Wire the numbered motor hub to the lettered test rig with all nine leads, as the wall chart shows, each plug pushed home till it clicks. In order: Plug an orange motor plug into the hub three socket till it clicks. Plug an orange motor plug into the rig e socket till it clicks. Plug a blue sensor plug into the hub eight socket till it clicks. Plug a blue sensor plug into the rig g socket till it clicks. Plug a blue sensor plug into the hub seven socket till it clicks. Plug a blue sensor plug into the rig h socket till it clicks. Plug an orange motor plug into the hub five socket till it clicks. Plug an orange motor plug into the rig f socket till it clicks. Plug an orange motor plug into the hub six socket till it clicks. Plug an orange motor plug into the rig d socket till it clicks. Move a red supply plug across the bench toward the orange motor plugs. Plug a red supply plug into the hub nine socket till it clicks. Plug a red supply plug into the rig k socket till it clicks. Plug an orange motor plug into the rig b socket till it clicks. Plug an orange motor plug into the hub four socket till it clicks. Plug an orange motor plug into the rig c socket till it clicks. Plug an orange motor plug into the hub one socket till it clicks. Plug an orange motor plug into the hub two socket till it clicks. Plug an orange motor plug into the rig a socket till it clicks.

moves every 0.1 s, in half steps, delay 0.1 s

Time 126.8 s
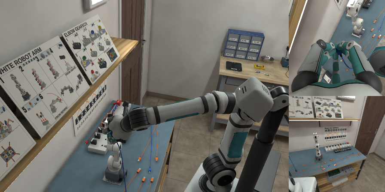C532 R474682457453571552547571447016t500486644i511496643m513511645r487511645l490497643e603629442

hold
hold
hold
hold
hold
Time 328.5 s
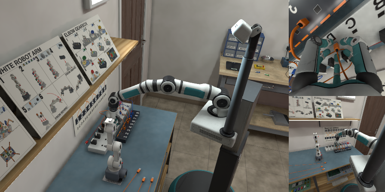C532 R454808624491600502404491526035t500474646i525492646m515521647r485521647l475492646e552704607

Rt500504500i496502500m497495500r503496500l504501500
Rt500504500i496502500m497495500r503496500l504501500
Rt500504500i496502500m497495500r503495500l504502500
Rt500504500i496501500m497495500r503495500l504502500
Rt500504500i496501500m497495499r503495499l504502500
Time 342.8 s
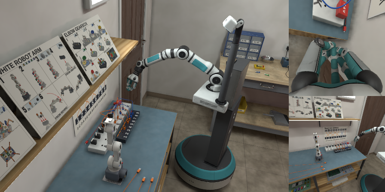C532 R472799740451577459446510583013t500481644i499503644m489506646r496489638l484496643e592704740

R434536477476526506500t500503498i498502497m499485493r503509503l505502497
R435546479478526507500t500497501i506499502m505493498r498515508l498499501
R442550484483522506500t500497501l498499501
R452548490487516506500
R468540498492510505500t500506497i490504494m495485492r504505502l510502495
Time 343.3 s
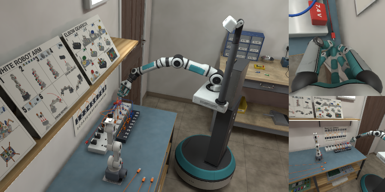C532 R456812735441568457462523589011t500478645i507501647m494505647r494491639l480496645e584725739

R487532501t500517490i474509480m486473478r513493490l524506484
R497518501499502504500t500524484i464513467m481465464r518485479l533509473
Rt500518488i471511474m485470471r515491486l527507479
Rt500512494i481509485m491478482r511499495l518506488
Rt500506498i492504494m500484492r506506502l509504495
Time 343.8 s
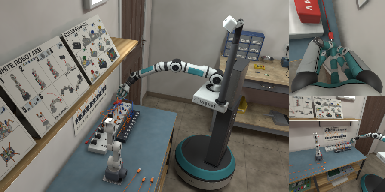C532 R454815735439567457462523590014t500481643i500503644m488504644r496488637l485494643e583730739

Rt500499501i501501501m506492499r500513508l500501500
Rt500497502i505499502m509495501r498516509l497499501
Rt500497501i503499501l497499501
hold
Rt500509495i484504490m494482488r505501498l512503493
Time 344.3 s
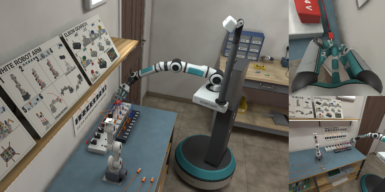C532 R454815735439567457462523590009t500477645i508502648m496508649r496495641l481494645e583730739

Rt500520488i470509476m484470473r513488485l526508482
Rt500525484i463512467m480464463r517483477l532510475
Rt500519488i469511472m484469470r513489484l526509480
Rt500513493i480506484m491475481r508496493l517507488
Rt500507497i490503492m497482490r504502500l510504494
Rt500500501i499500499m502489497r499509506l502501500
Rt500497502i504498502m505494500r496514509l497499502
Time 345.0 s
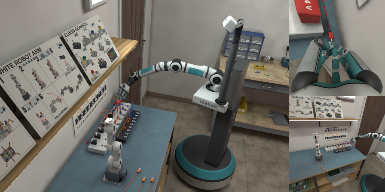C532 R454815735439567457462523590010t500481644i502504645m491507646r499491637l486495643e583730739

Rt500497502m503493500
hold
Rt500510495i484504490m491480487r505500498l513504492
Rt500521487i469509475m481467470r514488484l526508481
Rt500524484i464511467m478463461r518483477l531510474
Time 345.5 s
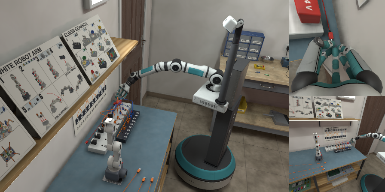C532 R454815735439567457462523590006t500482644i506502647m495507648r498494639l485494644e583730739

Rt500519488i470510473m481467468r514489484l526510480
Rt500513492i480505484m489474479r509496492l518507487
Rt500507497i490502493m494481489r505503500l511504494
Rt500501500i499499499m499488496r500510505l502501499
Rt500496502i504497502m502493499r497514508l497499502
Rl498499501
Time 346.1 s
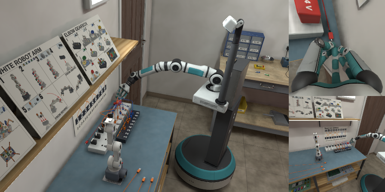C532 R454815735439567457462523590009t500481645i505504646m493509648r498493638l484495644e583730739

Rl500499501
Rt500509496i486503491m489480487r506502499l513504493
Rt500520489i471508478m481468473r514490487l526508482
Rt500525484i464511468m477463461r518484478l533511473
Rt500517489i473509478m481469472r514492488l526508481
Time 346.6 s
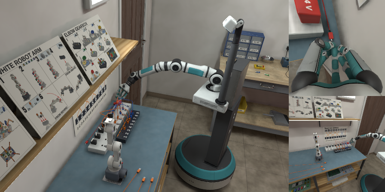C532 R454815735439567457462523590011t500482644i499504643m488507646r498490637l487496643e583730739

Rt500512493i485505488m489476482r509499496l517504489
Rt500506497i495501496m496483491r504506502l508502495
Rt500499501i504498502m502491497r499513508l500499500
Rt500498502i505498503m502492498r498514509l498498501
Rt500498501r498514508
Ri501499500m500492497l501498500
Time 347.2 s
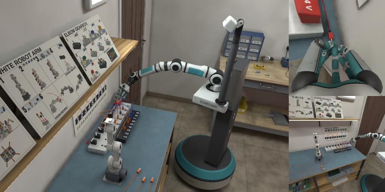C532 R454815735439567457462523590009t500480646i507502647m494510649r497494640l483495646e583730739

Rt500509495i486503491m490480487r505501498l514503492
Rt500520488i471508477m481468473r513490486l527507481
Rt500524483i464511468m477463462r517484478l533510473
Rt500518489i473508477m481469472r513491488l526508481
Rt500512493i485504488m489475482r508499496l517504489
Rt500506497i495501496m496483490r503506502l509501495
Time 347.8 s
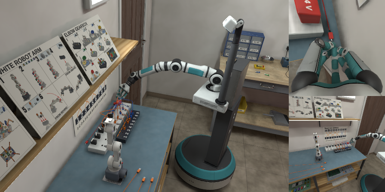C532 R454815735439567457462523590011t500482645i500504644m489508647r498490637l487496644e583730739

Rt500499501i504498502m502491497r498513508l500498500
Rt500498501i505498503m502492498r497514509l499498501
hold
Rm496495496r494510507
R500496494i502499500m495496496r493511507
R496496483t500500501i509496502m500502499r489518508l501499500
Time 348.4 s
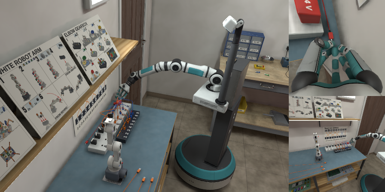C532 R454815735439567457462523590010t500480646i507502647m493510648r497494640l483494646e582730739

R492494477t500499501i517494500m510507500r485523506l499498500
R490494477499498502500t500498501i511495499m508501498r490520504l501499500
R490494477t500502501i505497499m505497497r495514503l504501500
R492494477499498502500t500504500i499498499r500507501l504502500
R493496478t500505500i497499500m502499500r500504501l504502500
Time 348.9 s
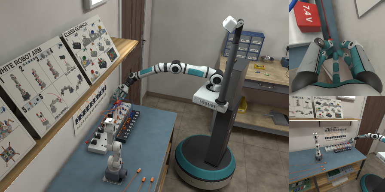C532 R451814729439566456461523589020t500481647i519496647m501513647r486516646l484493647e581734736

R493500478t500505500m503499500r500502500
R495502481t500503500i498500500m503499500r501500500
R496504483i498500500m503500500
R497506490i500499499m502500499r500501500
R501508496t500504498i495501497m499495497r502498498l506503497
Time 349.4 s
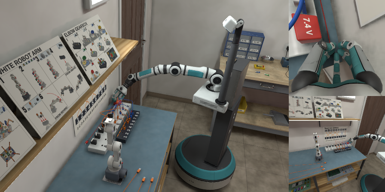C532 R449816724439566456461523589017t500485647i516496647m504511647r486518646l486495647e581738734

R504506501t500501500i499500500m502500500r500501500l500501500
R504506501i499500501m503501501r502498501
R504504501r504495502l498499501
R504504500t500503498i497501498m499497498r500499499l504501498
R503502499t500500499i499500500m501501500r503495500l499500500
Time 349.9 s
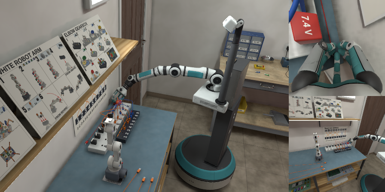C532 R448818724439566456461523589014t500486647i514496647m507511646r490515647l487495646e580739734

Rt500499500r502496500
R504500501m503502501r502495501
R506500507m502501501l497500502
R509500510r501497500
R509498514l496501502
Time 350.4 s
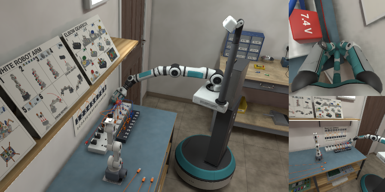C532 R449818725439566456461523589012t500486647i513496647m508512646r493511647l490495645e581739735

R513498516r500498500l495501502
R517500517r499499500l494501502
R518498515r499501500
R518496514
R522494511l501500500
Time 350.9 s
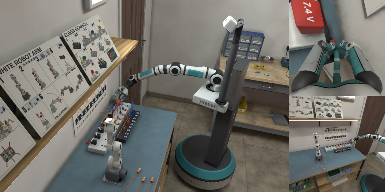C532 R452819729439566456461523589012t500485647i513496647m509512647r492510647l484496647e581734737

R522498509
R522496509r500501500
R523496507l502500499
R522496504
R521498502
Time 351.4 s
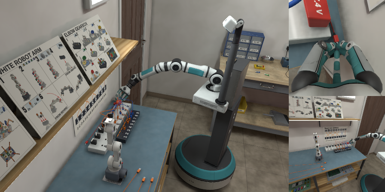C532 R457819731439566456461523589012t500485647i513496647m509512647r492511647l486496647e583727738

R516498502
R511496500
R506494500
R503492499
R503488499
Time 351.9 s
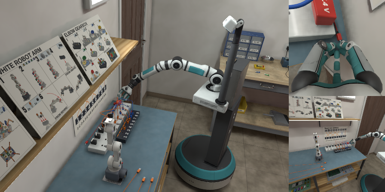C532 R460818731439566456461523589012t500485647i513496647m509512647r492511647l487496646e583724738

R503486499i501500500r499501500l499500500
R504486500t500496500i504499500m502503500r497504500l496498500
R505488498500498500500t500493500i508497500m504506500r495506500l492497500
R506488496502496501500t500490500i510496500m506509500r494508500l490497500
R506490496503496499500t500489500i511496500m507510500r493509500l489496500
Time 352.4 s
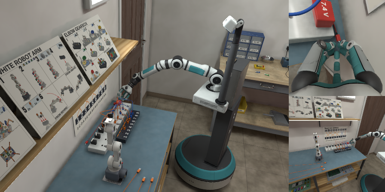C532 R460816731439566456460523589021t500481647i518494646m511515646r489515646l482494646e584722738

R506490496501496498500t500490500i510497500m507509500r494509500l490497500
R504490495501496498500
R506490496501496498500
R506490496501496498500m501501500
R506490496501496498500
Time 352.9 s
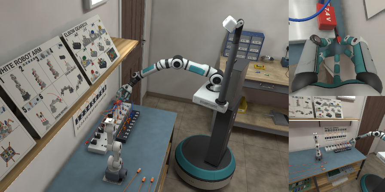C532 R461814729442568454457523587045t500469647i529491646m518525646r482525646l471491646e584721737

R506490496500496500500
R505492498
hold
hold
R492498499499498502500t500501500r500499500
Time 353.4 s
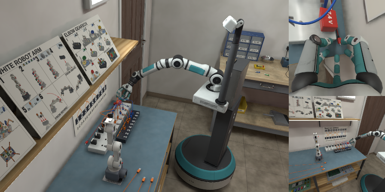C532 R461813728443568453455523587045t500469647i529491646m518525646r482525646l471491646e584720737

R481500499496498505500t500504500i497501500m498497500r502497500l503501500
R478504500493500508500t500508500i493502500m496494500r504494500l506502500
R480502501493500508500t500510500i490503500m494492500r506492500l510503500
R481500499493498508500t500511500i489504500m493491500r507490500l511503500
R484502498493498508500t500506500i489503500m493491500r507491500l511504500
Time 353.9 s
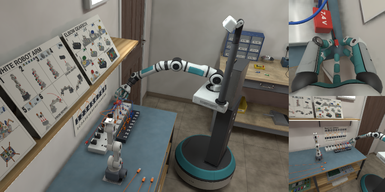C532 R455813728441562449453525585027t500480647i521493647m513518647r487518647l479493647e582730738

R484502496493500508500t500505500i495502500m497496500r503496500l505502500
R484500496495500509500t500504500i495501500m497496500r503496500l505502500
R485502494495498509500t500508497i491503495m494492495r506492495l509503495
R488504493493498508500t500501500i498501500m499498500r501498500l501500500
R488502491493498508500t500500501l500500501
